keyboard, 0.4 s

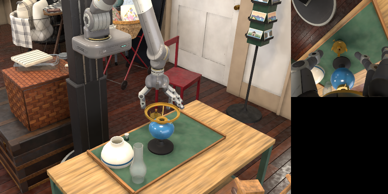R 68 799 1361, 0 100 0, 100 0 -2, 100, tips 0 -64 176, 30 123 158, 0 59 178, -30 124 158. Camera 950, 1 48 87, 100 -2 0

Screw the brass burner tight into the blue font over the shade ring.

> f19 e1 x20 thumb 0 14 0 middle 0 -13 -1
